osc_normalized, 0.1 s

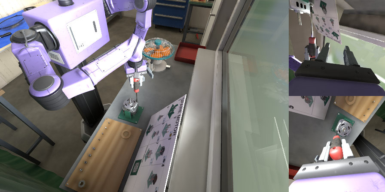R 443 -60 231, 0 0 -100, -71 -70 0, 33. L 445 68 175, 80 -60 -6, 60 80 -1, 46. Base. Camera 721 -513 755, -29 58 -76, 89 46 1

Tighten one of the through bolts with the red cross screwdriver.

[-0.001, -0.003, 0.000, -0.002, 0.001, 0.351, 0.99, 0.000, 0.000, 0.000, 0.000, 0.000, 0.000, 0.02, 0.000, 0.000, 0.000]
